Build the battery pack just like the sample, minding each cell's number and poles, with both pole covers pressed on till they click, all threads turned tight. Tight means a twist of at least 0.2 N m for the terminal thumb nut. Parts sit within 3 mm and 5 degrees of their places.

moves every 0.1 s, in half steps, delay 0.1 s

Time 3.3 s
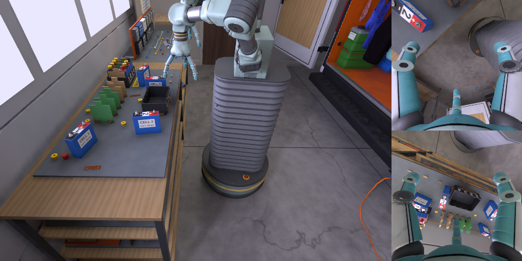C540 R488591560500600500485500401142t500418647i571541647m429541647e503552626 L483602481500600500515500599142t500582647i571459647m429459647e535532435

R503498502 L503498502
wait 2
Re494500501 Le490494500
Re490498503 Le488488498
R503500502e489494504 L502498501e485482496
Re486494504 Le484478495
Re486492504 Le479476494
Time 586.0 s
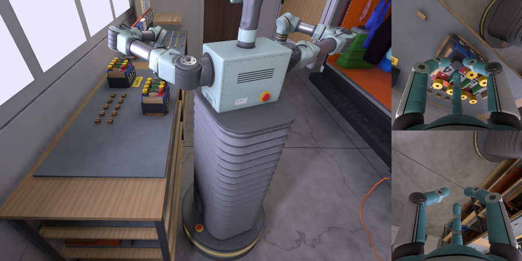C540 R617622549500600500400500499034t500475646i522512647m478512647e673574508 L451638543500600500592500460030t500523647i520488646m480489647e418566481

L500514497
hold
hold
hold
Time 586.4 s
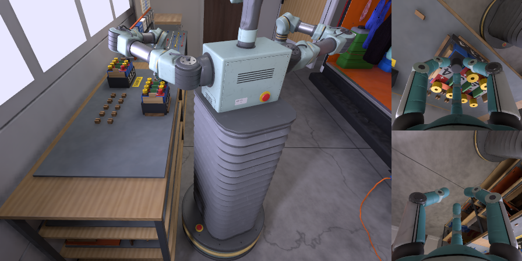C540 R617622549500600500400500499034t500475646i522512647m478512647e673574508 L451640543500600500592500460030t500523647i520488646m480489647e418567482

hold
Lt500495500i496502500m505502500
hold
Lt500495500m505503500
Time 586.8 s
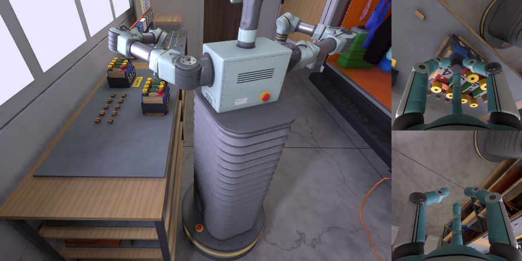C540 R617622549500600500400500499034t500475646i522512647m478512647e673574508 L451640543500600500592500460024t500519647i518489646m483490647e418567482

Lt500495500i496502500m505503500
Lt500499500i499501500m501501500
Lt500496498i496503498m505503497
hold
L498494499
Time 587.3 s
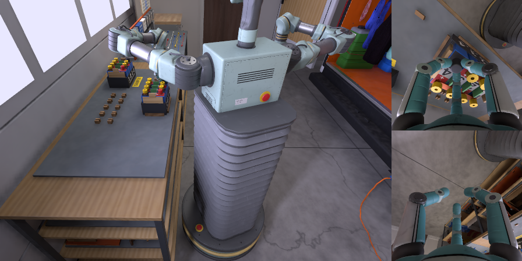C540 R617622549500600500400500499034t500475646i522512647m478512647e673574508 L451640543500600500592500460020t500518647i516491646m485491647e418567482

L498492499
L500488497
L500488497i497502498
hold
hold
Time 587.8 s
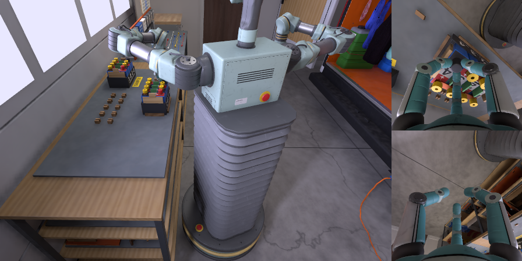C540 R617622549500600500400500499034t500475646i522512647m478512647e673574508 L451639543500600500592500460020t500518647i516491646m485491646e418566481

hold
Lt500497499i498501499m503502499
Lt500499500i499500500m501501500
L500494497t500501500i501500500m499500500
Lt500502500i502499500m498499500
Lt500504500i503498500m497498500
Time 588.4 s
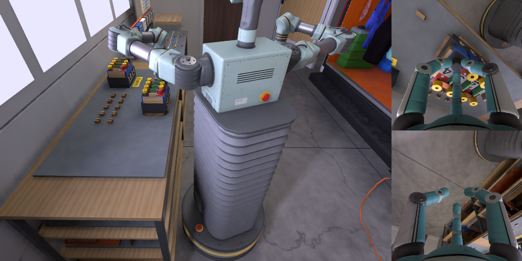C540 R617622549500600500400500499034t500475646i522512647m478512647e673574508 L451639543500600500592500460022t500519647i517491646m484491647e418566481

Lt500505500i504497500m496498500
Lt500512500i511494501m489494500
Lt500516500i515492501m485492500
Li512493501
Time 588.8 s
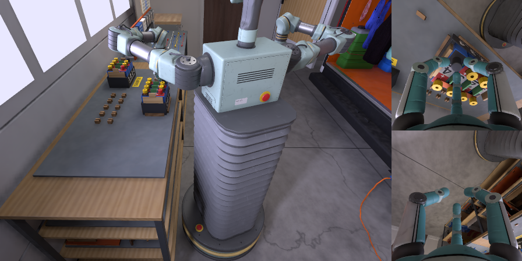C540 R617622549500600500400500499034t500475646i522512647m478512647e673574508 L451639543500600500592500460043t500530647i526485647m475486647e418566481

Li507496500m492495500
Lm495497500
hold
Lm495497501
hold
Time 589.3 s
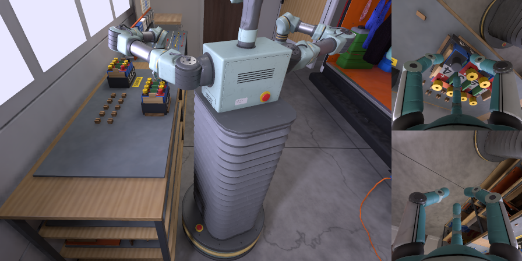C540 R617622549500600500400500499034t500475646i522512647m478512647e673574508 L451639543500600500592500460058t500537647i532481647m468482646e418566482

L497496498m496497501
L498480496
L497460495m497498500
L490438477m499500500
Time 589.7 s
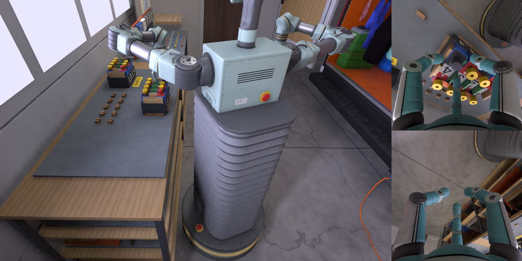C540 R617622549500600500400500499034t500475646i522512647m478512647e673574508 L451637543500600500592500460061t500537647i532481647m465479647e418565481

L478426454500498500500m502501500
L461438418500496500500
L444458387500494500500m502501500
L433476365500494500500
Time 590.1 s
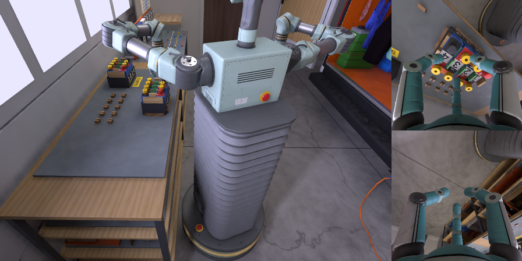C540 R617622549500600500400500499034t500475646i522512647m478512647e673574508 L446627533500600500592500462060t500537647i532481647m467480647e413559471

L429484357500492500500
L428484356500492500500
L429486355498492499500
L431486356498492499500
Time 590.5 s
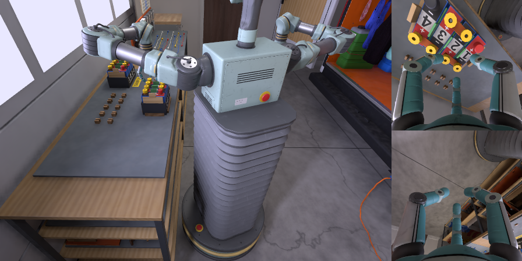C540 R617622549500600500400500499034t500475646i522512647m478512647e673574508 L435625511500600501594500465060t500537647i532481647m467480647e403560447

L432486357498492499500
L434488364499492502500
L438488375499494502500
L449492396499494502500
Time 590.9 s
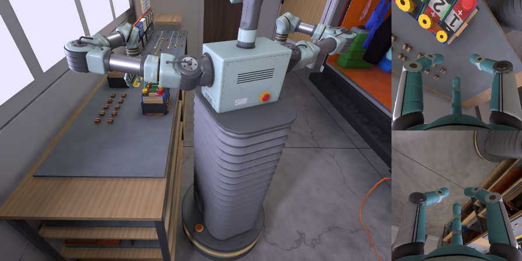C540 R617622549500600500400500499034t500475646i522512647m478512647e673574508 L424623489500600501595500469060t500537647i532481647m467480647e400566422

L462492422
L479494453
L491496475
hold
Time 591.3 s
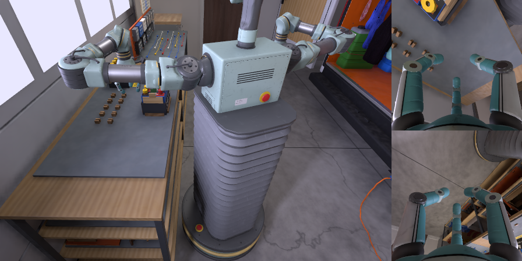C540 R616622549500600500400500499034t500475646i522512647m478512647e673574509 L419622479500600501596500471060t500537647i532481647m467480647e401572412

hold
hold
L500498497
hold
